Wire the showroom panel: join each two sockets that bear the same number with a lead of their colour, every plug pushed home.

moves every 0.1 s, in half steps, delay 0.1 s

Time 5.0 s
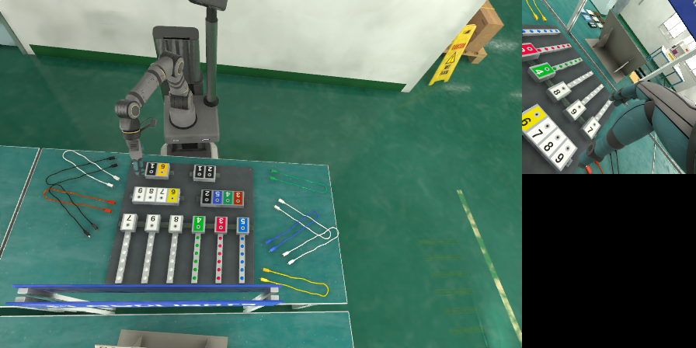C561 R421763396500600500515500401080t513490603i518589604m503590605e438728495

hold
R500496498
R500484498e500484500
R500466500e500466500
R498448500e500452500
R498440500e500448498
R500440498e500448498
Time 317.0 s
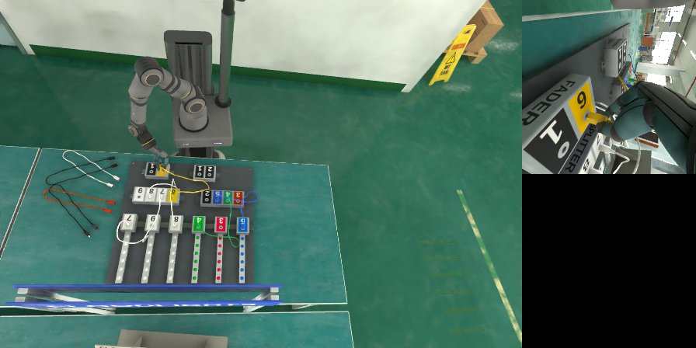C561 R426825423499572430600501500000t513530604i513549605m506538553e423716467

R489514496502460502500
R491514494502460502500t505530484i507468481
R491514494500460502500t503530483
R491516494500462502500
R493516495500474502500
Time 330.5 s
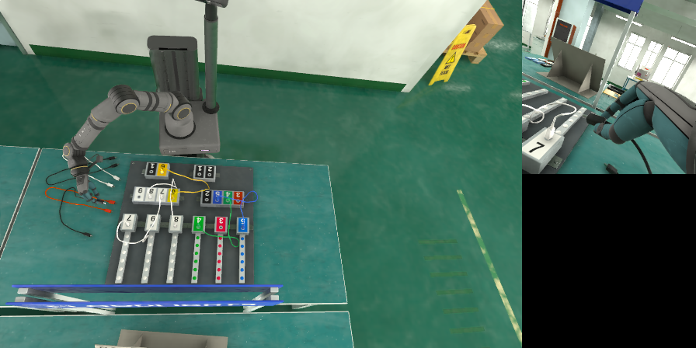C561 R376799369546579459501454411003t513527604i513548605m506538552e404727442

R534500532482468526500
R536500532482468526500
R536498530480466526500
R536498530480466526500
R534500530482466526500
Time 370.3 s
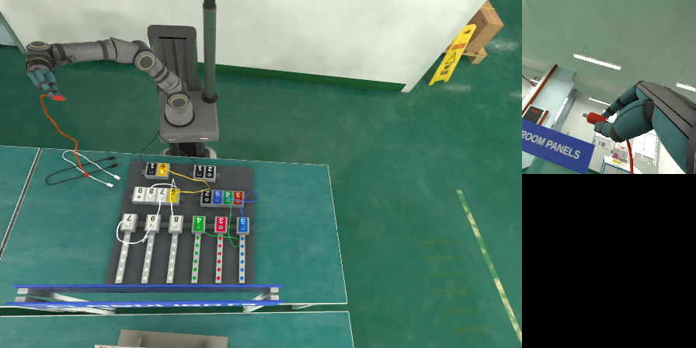C561 R385668392558530424492409459002t514529604i513549605m506538552e415708480

R604424503475488507500
R612438500483484507500
R619448496487480508500
R623462491491476506500t500512496i502488495
R626474489493472505500t500507498i501492498
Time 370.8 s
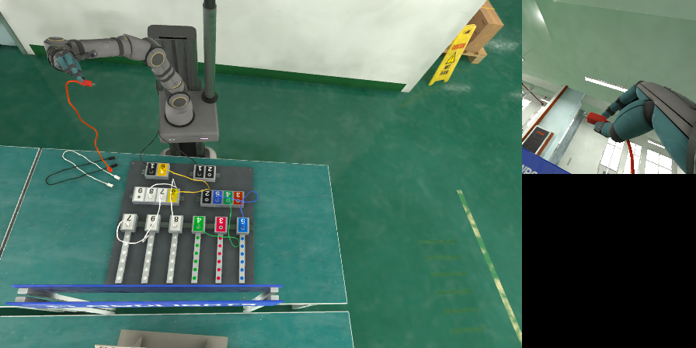C561 R406654393563521426500404472002t514529604i513549605m506538552e425705481

R628484488495468505500t500508498
R628494488495464505500
R628500488494462503500
R628506490494462503500
R627508493496466503500t500509497i502491496
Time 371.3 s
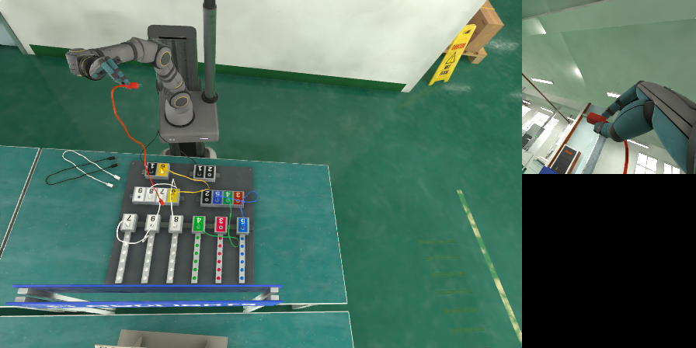C561 R438651391581520444510403479003t514528605i513549606m506538552e430704480

R628510497496468503500i502492497
R628510501496470503500i501492497
R629510505494472503500
R628510511495474505500i501491497
R627508517497474505500i501492498
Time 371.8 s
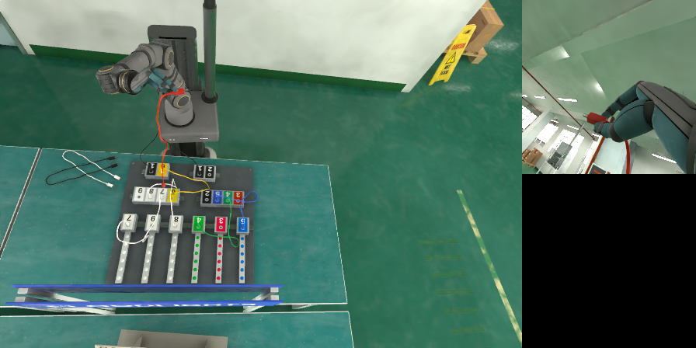C561 R464653392590520462516402485002t514529604i513549605m506538552e433704478

R626508521497474507500
R627508525497474507500
R625510528498476509500i502490497
R624512532498478509500t500511497i502488496
R623516536496480511500t500512496i502487495
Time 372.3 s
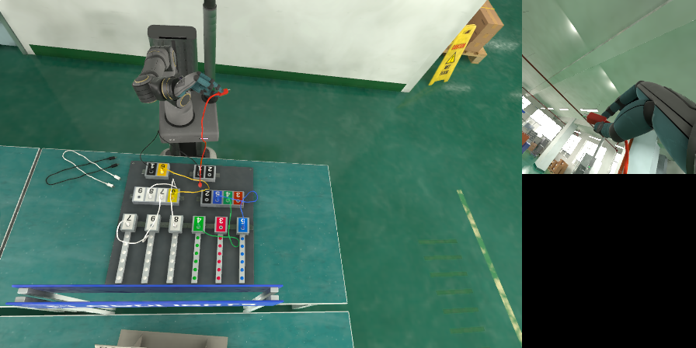C561 R493655397595524480523403491002t514529604i513550606m506538552e436704475

R621520539496482511500t500514495i502485494
R618524541496484511500t501516494i503484493
R616530544496486511500t501518493i503483493
R614536546496488511500
R612542546494488513500
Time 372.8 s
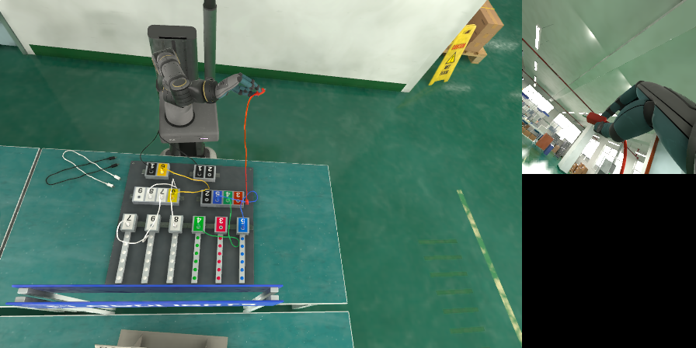C561 R520660406595531493531405498002t514529604i513549605m506538552e440705472

R610546547494490513500
R606548547495490515500
R600548545495492515500
R589546540495494515500
R578542534494496513500
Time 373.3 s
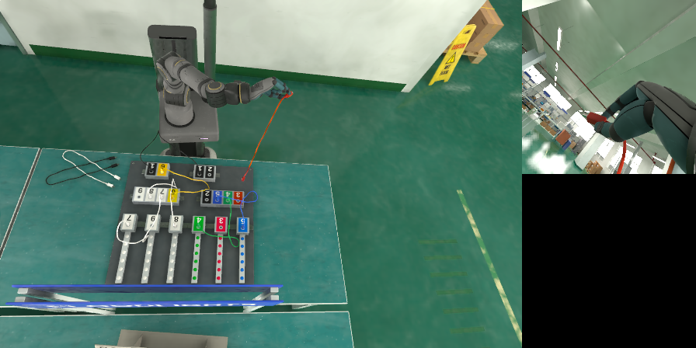C561 R547672418591542499542409505002t514529604i513549605m506538552e445706469

R567536530496496513500
R556532526496496511500
R545526522498498509500t500512496i502488495
R534520516497500507500t499508498i501492497
R523514512
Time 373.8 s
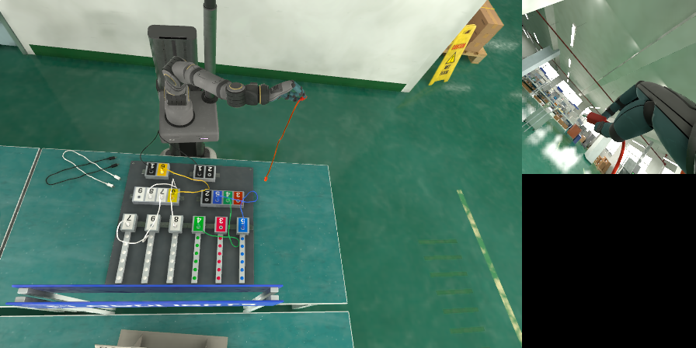C561 R560680425587550500549414509002t514529604i513549605m506538552e451708466

R511506506498500502500
R504502501
hold
hold
hold
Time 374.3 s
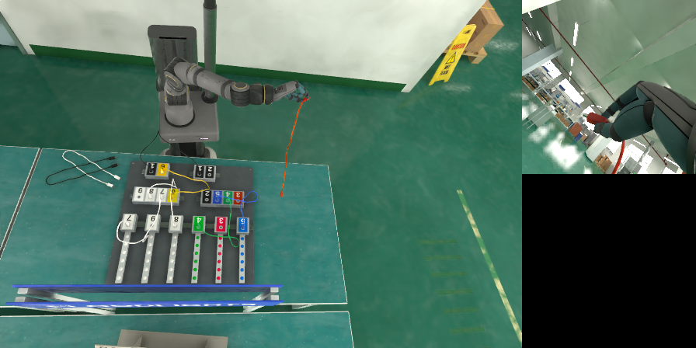C561 R563681426586551500551414510003t514528605i513549605m506538552e452708465

hold
hold
R494498499
hold
hold
